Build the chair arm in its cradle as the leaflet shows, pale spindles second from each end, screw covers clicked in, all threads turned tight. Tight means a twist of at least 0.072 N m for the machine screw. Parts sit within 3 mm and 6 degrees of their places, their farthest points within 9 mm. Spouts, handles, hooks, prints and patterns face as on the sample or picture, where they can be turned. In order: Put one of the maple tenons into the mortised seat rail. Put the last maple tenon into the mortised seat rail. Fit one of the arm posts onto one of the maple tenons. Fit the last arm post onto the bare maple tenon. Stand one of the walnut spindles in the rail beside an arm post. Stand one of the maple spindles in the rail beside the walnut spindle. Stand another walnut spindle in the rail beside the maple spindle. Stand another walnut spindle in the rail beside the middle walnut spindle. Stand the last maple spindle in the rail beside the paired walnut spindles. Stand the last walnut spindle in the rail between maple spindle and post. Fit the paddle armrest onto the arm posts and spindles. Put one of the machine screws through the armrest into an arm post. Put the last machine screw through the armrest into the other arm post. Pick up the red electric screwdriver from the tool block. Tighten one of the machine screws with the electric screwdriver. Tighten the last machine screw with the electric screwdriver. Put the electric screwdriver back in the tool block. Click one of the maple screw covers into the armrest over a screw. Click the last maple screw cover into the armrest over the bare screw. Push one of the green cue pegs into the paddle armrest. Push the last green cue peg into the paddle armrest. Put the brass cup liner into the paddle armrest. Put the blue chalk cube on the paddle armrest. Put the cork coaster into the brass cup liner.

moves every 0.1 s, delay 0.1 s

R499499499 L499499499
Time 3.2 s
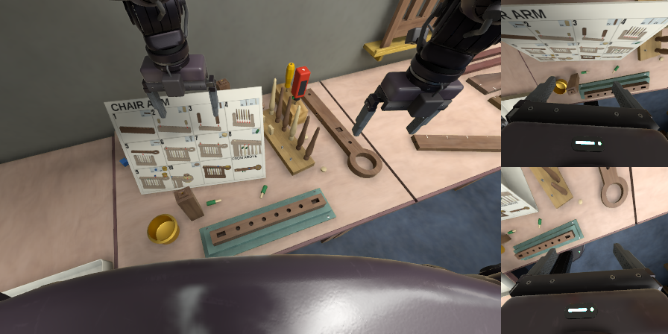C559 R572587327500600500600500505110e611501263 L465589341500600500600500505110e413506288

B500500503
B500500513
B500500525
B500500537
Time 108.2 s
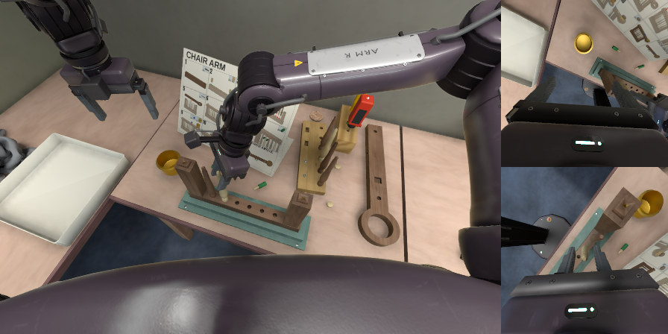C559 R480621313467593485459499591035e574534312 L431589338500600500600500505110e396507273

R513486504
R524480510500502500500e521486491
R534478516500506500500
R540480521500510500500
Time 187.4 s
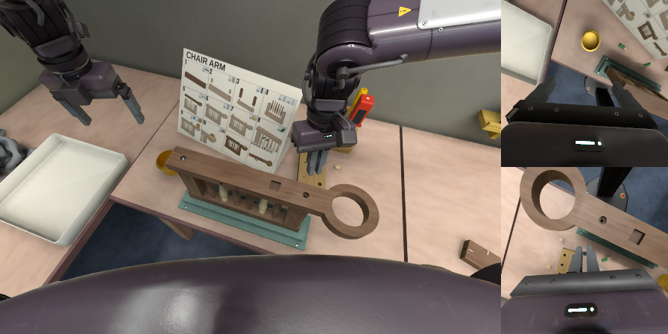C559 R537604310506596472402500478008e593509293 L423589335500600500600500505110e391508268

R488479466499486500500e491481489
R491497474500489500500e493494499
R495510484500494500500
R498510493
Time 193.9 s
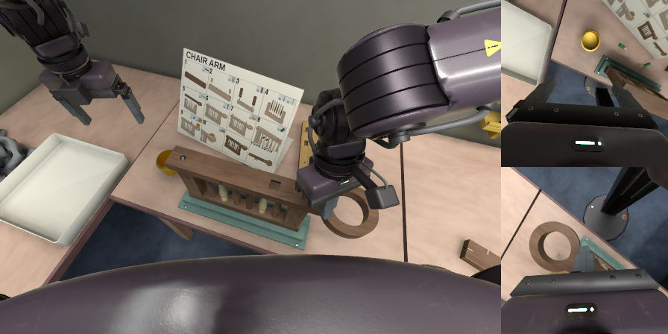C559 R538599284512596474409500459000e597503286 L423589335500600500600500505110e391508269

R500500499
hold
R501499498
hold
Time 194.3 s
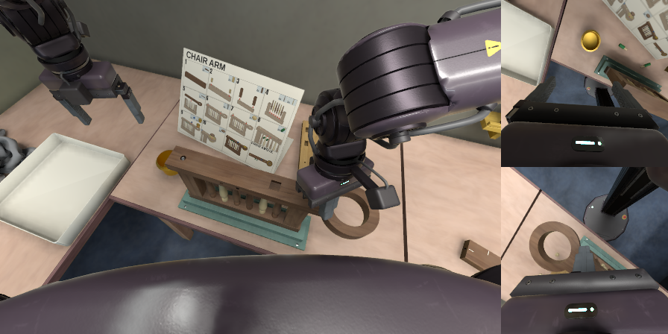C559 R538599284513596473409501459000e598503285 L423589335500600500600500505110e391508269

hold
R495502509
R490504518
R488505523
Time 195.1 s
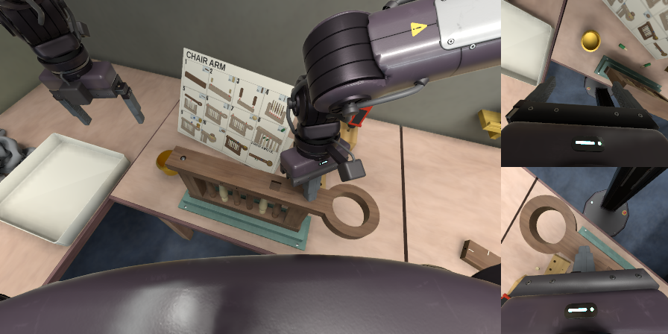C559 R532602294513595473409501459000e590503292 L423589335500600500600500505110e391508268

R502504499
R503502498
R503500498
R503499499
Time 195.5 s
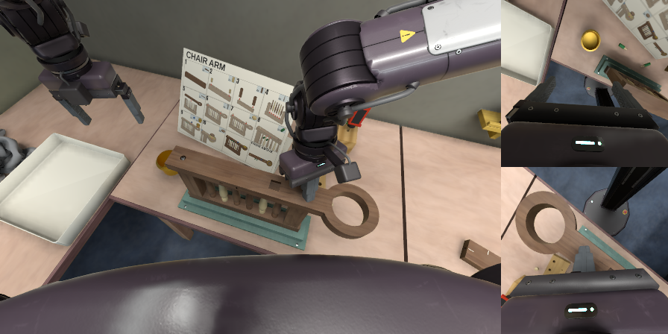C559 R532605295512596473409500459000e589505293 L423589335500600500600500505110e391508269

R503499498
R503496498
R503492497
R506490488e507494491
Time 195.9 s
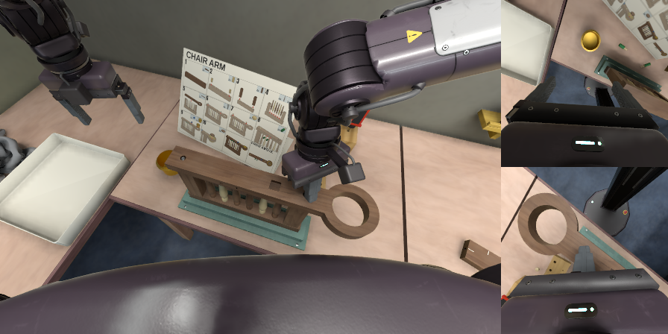C559 R533604295512596473409500459000e590504292 L423589335500600500600500505110e391508268

R509490477e513495487
R510492474e515499488
R510494476e513501490
R506497486e507500494
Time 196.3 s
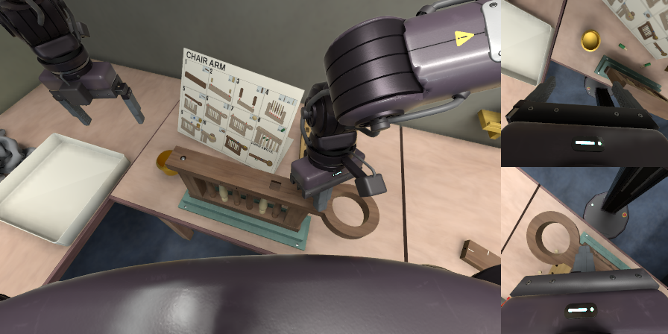C559 R536600287512596474409501459000e596503287 L423589335500600500600500505110e391508269

hold
R500500499
hold
hold
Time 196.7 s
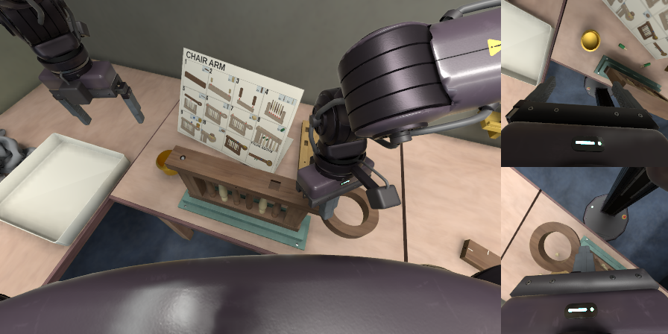C559 R538599284512596474409500459000e598503285 L423589335500600500600500505110e391508269

hold
hold
hold
R503496506500505501540
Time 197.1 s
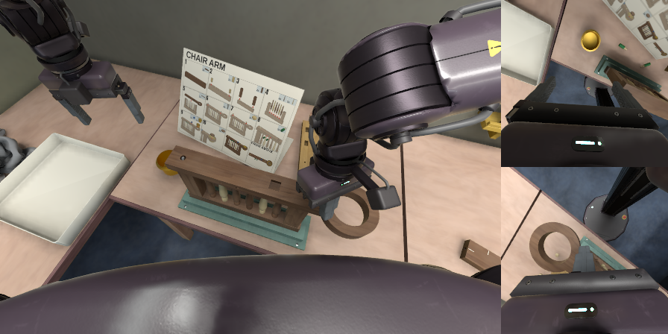C559 R538599284512596473409500459000e598503285 L423589335500600500600500505110e391508269

R505493513499510501540
R508491518499514502540
R509490521499517502540
R510490523499518501540
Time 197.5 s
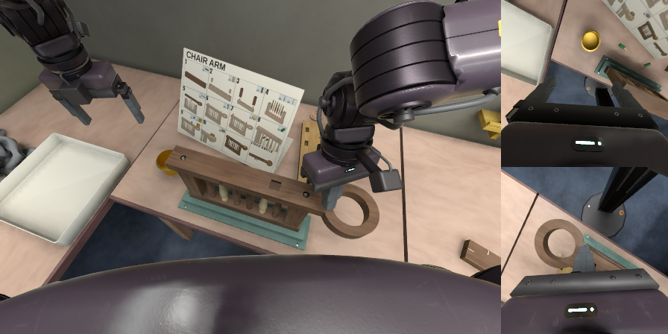C559 R540597289507595471404498472000e602504283 L423589335500600500600500505110e391508269

R510491524499518501540
R510492525499519501538
R510493526499519501500e505503497
R511495526499518501500e504502498
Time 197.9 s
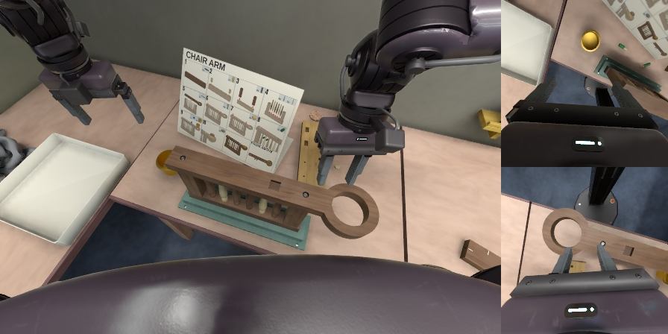C559 R544593300496595469400496500055e607508280 L423589335500600500600500505110e391508269

R511496527500518501500
R512498527500518501500
R513499528499518501500
R513501529499518500500
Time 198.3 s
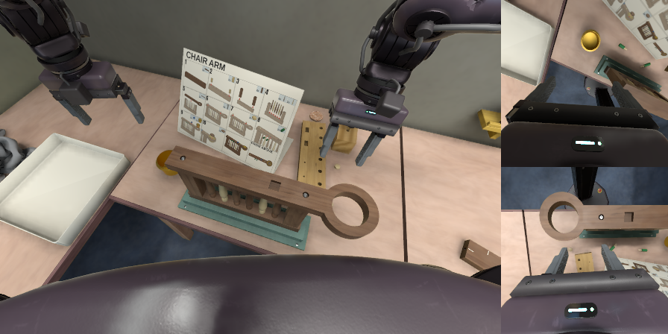C559 R548591313485594470404494528064e610510279 L423589335500600500600500505110e391508269

R513502529499519500500
R514502529500519500500
R515502528500518501500
R515501528500518501500e498503506
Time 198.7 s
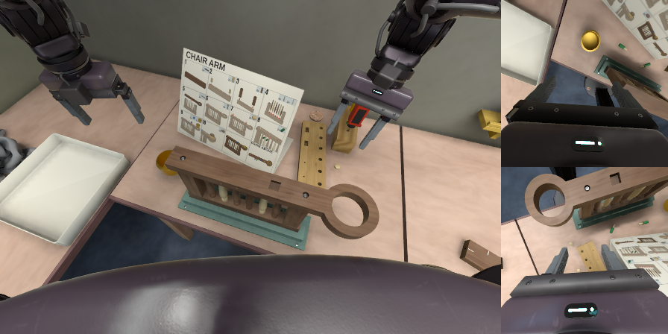C559 R554592326477594474416495554064e610513281 L423589335500600500600500505110e391508268

R516501529500518501500e496501506
R516500529500518501500e497504507
R517500528500519501500
R518499528500519501500
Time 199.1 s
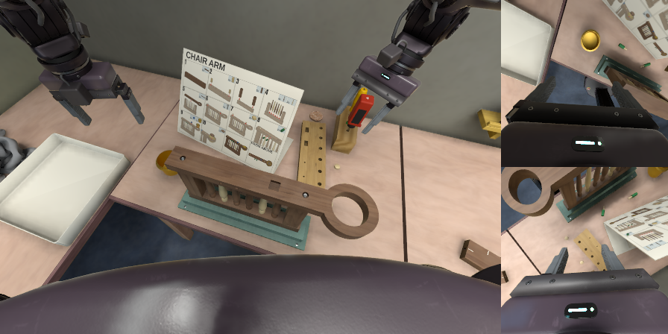C559 R561593340468593481435494576064e610515282 L423589335500600500600500505110e391508268

R519499528500518501500
R520499528500518501500
R521500528500519501500
R521502527500519501500
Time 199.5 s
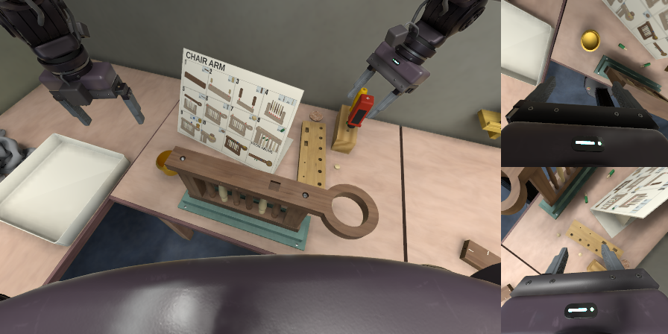C559 R570593353462592490459493591064e610518285 L423589335500600500600500505110e390508268

R521506526500518500500
R522510526500518500500
R524514525499518501500
R525519524499518501500
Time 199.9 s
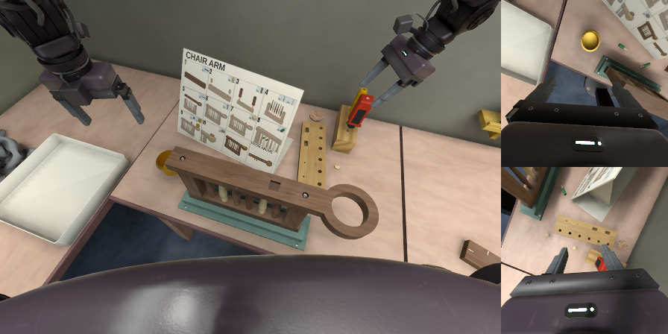C559 R579596366460592500487494599064e609522288 L423589335500600500600500505110e390508268

R525523524499519501500
R525527523498519501500
R524529521498517501500
R520526516498514501500
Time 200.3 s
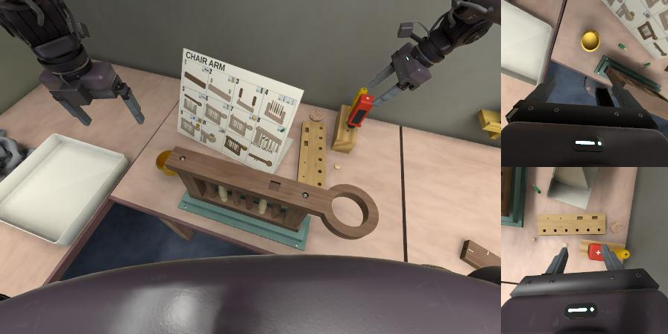C559 R591606377459591509515497599064e606530294 L423589335500600500600500505110e390508268

R515520511499511501500
R508510505
hold
hold
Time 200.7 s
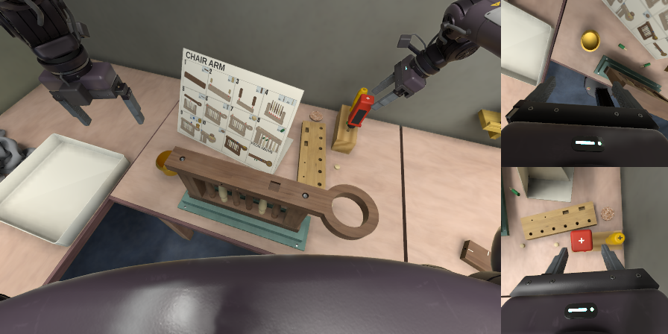C559 R598615383460591513531500595064e602537299 L423589335500600500600500505110e390508268

hold
hold
hold
R498499498
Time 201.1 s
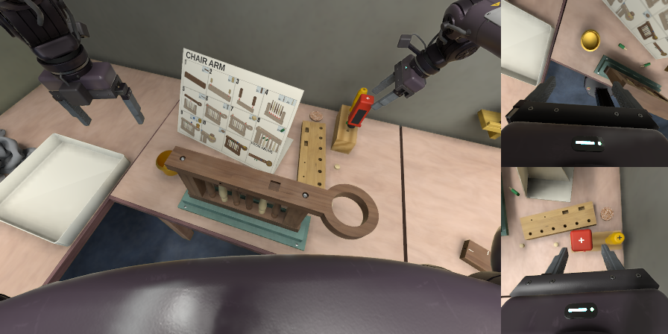C559 R598615383460591513531499595064e602537299 L423589335500600500600500505110e390508268

R497499497500501500500
hold
R499499498500500500500
hold
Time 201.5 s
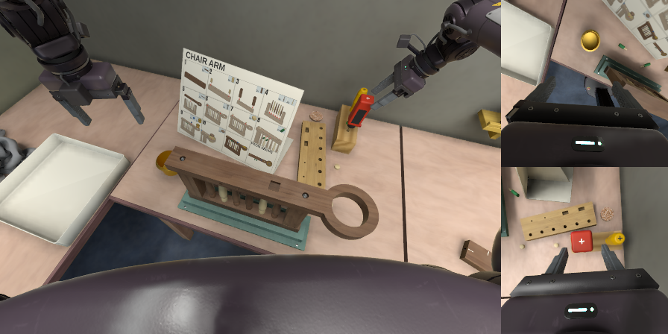C559 R597615383460591514532500595064e603537299 L423589335500600500600500505110e390508268

hold
R494508499
R490517499500501500500
R488522499
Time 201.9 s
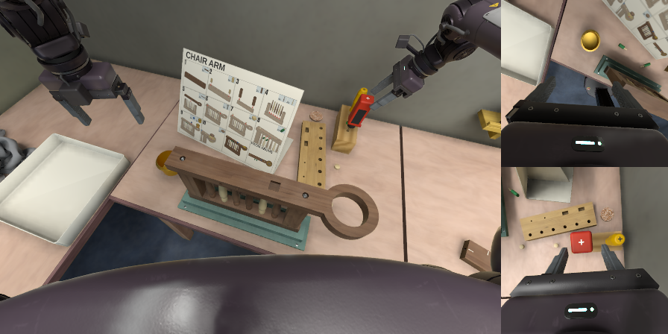C559 R596616383460591513531500595064e602538299 L423589335500600500600500505110e390508268

R488523500
R489520500
R492515500501500501500
R495507500
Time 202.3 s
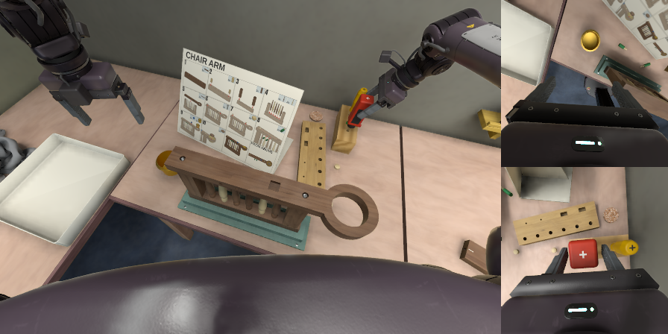C559 R592626384460591513532500595064e602543300 L423589335500600500600500505110e390508268

R499502498
hold
hold
hold
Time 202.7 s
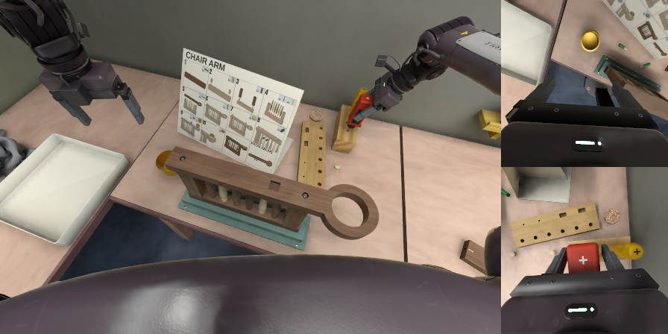C559 R591629384459590514532500595064e602544300 L423589335500600500600500505110e390508268

hold
R499499498500500500460
R499498498500500500460
R499498498500500500460
hold
R500499498500500500460
R500500498500500500460
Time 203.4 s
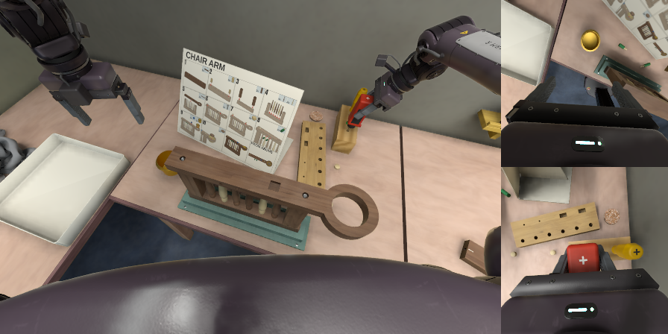C559 R591628384459590514532500595042e602544300 L423589335500600500600500505110e390508268

R499500498500501499490
R499500498500501499490
R500493498500500500490
R500482498
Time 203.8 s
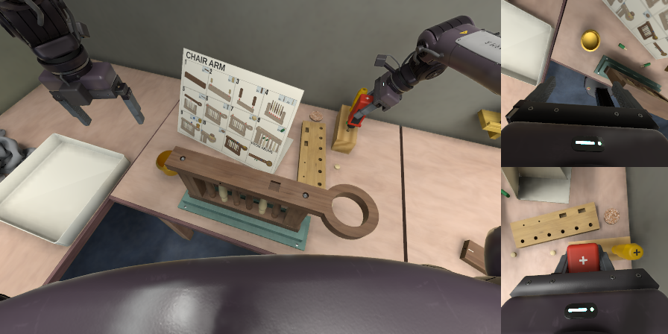C559 R591628384460590514532500595042e602544300 L423589335500600500600500505110e390508268

R500471498
R499467497
R498465497
R498462498
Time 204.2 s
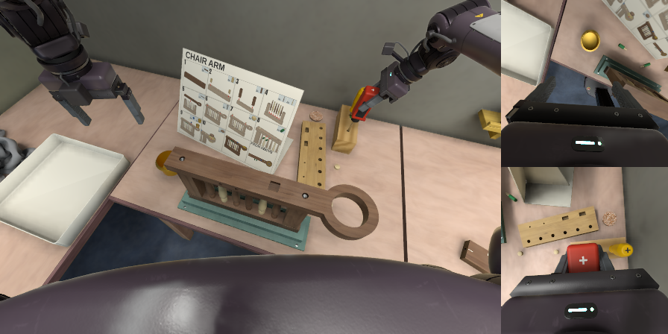C559 R591619384459590514532500595042e603539299 L423589334500600500600500505110e390508268

R489463494
R473466487500499500500
R462469480500498500500
R456471477500497500500
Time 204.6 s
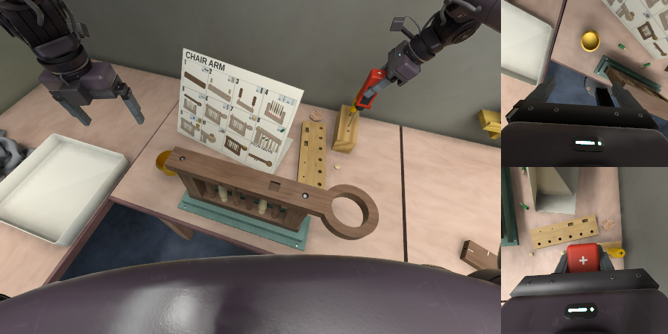C559 R585604382460590514532500595042e605532295 L423589335500600500600500505110e390508268

R454474477500497500500
R453477478e503492494
R453478478500498501500e501493496
R453479478500497501500e497493500
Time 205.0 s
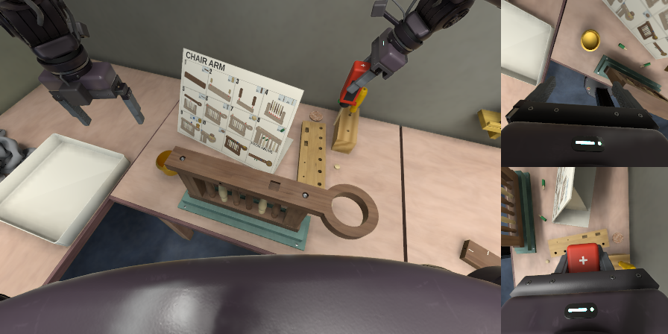C559 R566593373460591513529499596042e610528289 L423589335500600500600500505110e390508268

R454480477500497500500
R453480477500497500500
R453481476500497500500
R452482476
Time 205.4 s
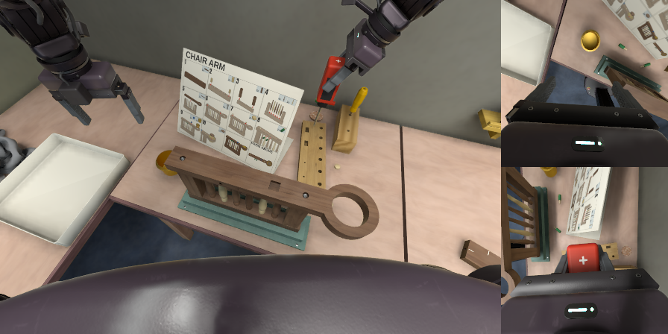C559 R545584363459591511525499597042e610525289 L423589335500600500600500505110e390508268

R452483477500498501500e485490510
R453483477500497501500
R453482477500497500500
R453483477500497500500
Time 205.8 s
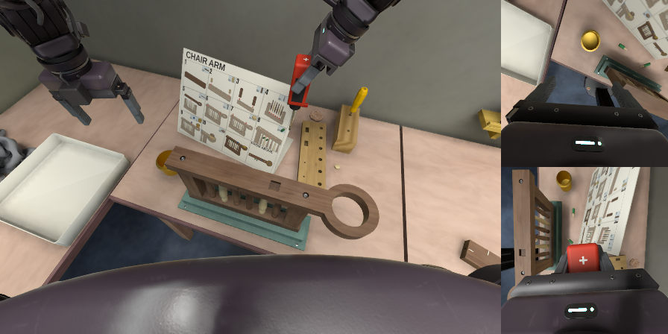C559 R524577353458590510521499598042e605522292 L423589335500600500600500505110e391508268

R453484477
R453484477500498500500e473488513
R453484477500497500500e470486512
R453485476500497500500e468487511
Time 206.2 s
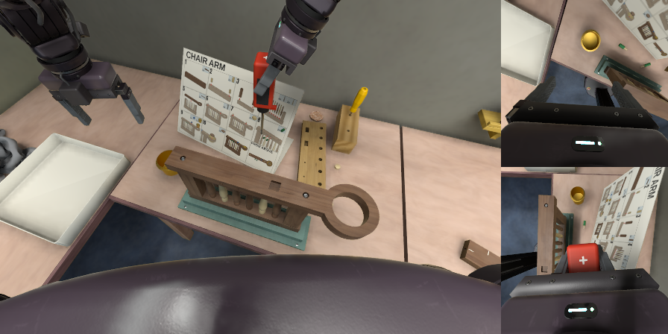C559 R503570343459591508518499598042e595517297 L423589335500600500600500505110e391508268

R453487476500497500500e466489511
R453487476500497501500e464490510
R453489477500498501500e463491508
R453491476500498500500e460492506
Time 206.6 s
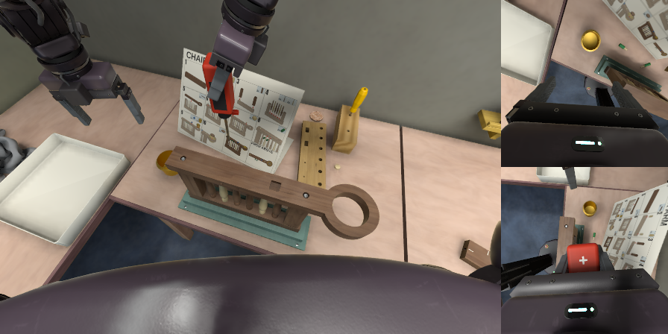C559 R482565333459591506513500599042e580512302 L423589335500600500600500505110e391508268

R459492478500498500500e463493504
R468494483500498501500e471495502
R481495489
R494497495
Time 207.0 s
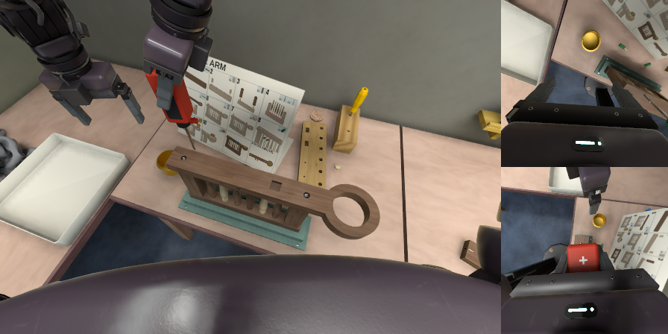C559 R463562324458591504510500599042e565508304 L423589335500600500600500505110e392508268

hold
R503499499500500500500
hold
hold
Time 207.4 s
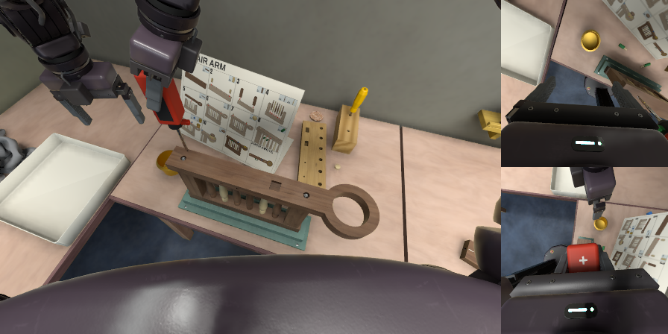C559 R461562323458591504510500599042e563508304 L423589335500600500600500505110e391508268

hold
hold
hold
hold
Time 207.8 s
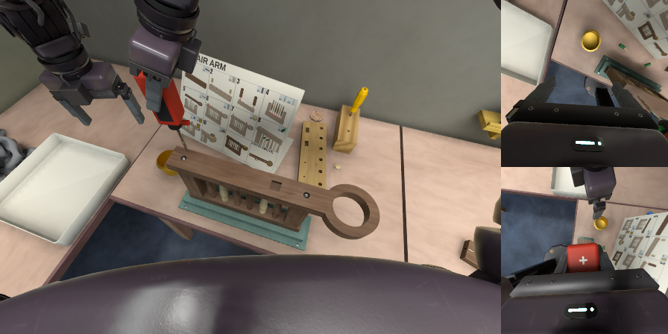C559 R461562323458591504510500599042e563508304 L423589335500600500600500505110e391508268

R502498499
R503498499
R504498499
hold
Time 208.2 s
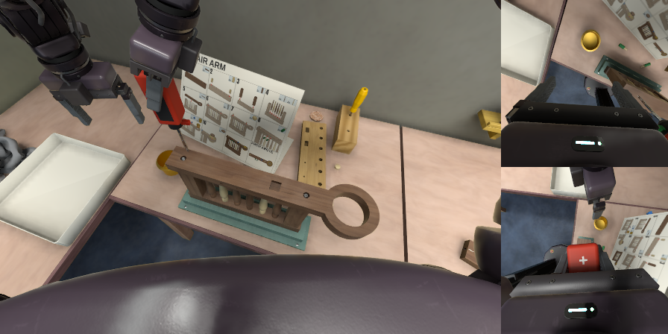C559 R461562323458591504510500599042e563508303 L423589335500600500600500505110e391508268

hold
hold
R496504494
R490508491
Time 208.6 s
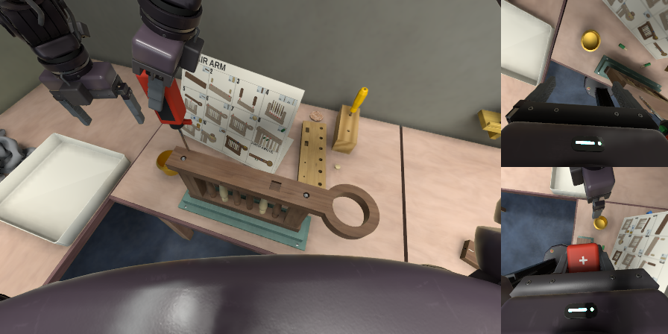C559 R461562323458591504510500599042e564508303 L423589335500600500600500505110e391508268

R492507492
R497504495
R500502497
R502501499
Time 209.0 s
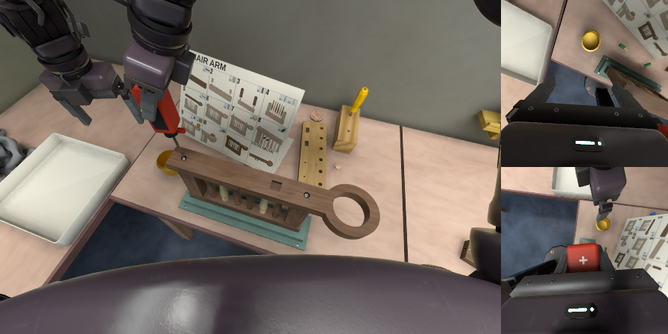C559 R458566321458591504510500599042e561509305 L423589335500600500600500505110e392508268

R503501499
R502501499
hold
hold
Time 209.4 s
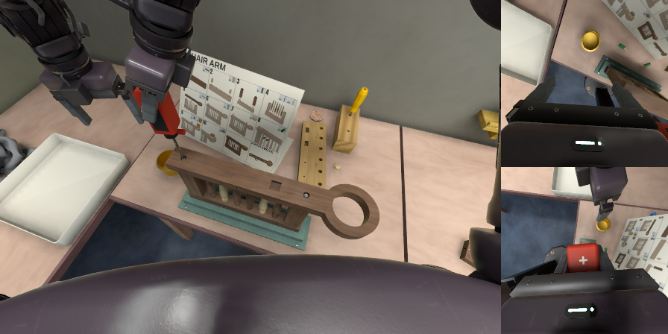C559 R458566321457590504510500599042e561510305 L423589335500600500600500505110e391508268

R501498499
R500496499
hold
R501498498
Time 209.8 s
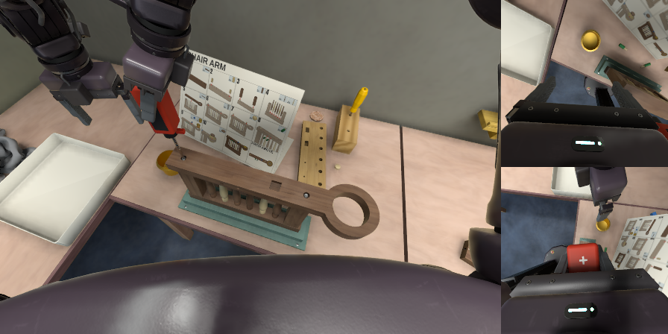C559 R458566321458591504510500599042e561510305 L423589335500600500600500505110e391508268

R502501498
R502501499
hold
R501500499
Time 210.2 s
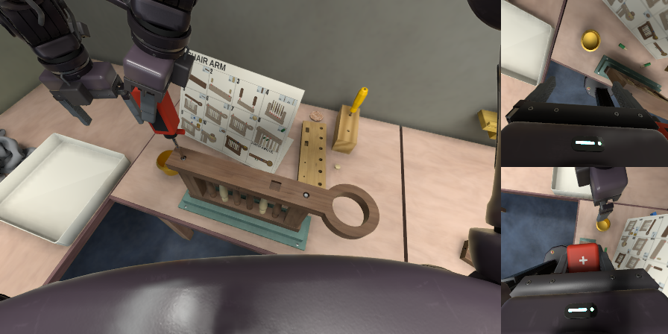C559 R458566321458591504510500599042e561510305 L423589335500600500600500505110e391508269

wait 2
R503497499
R505495499
R505497498
R503500498
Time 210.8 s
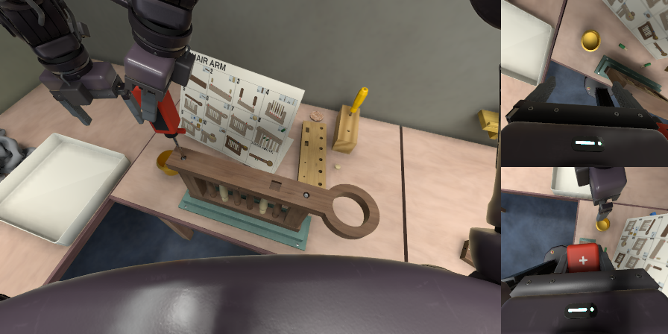C559 R458566321458591504510500599042e562510305 L423589335500600500600500505110e391508268

R501501498
R501502498
hold
hold
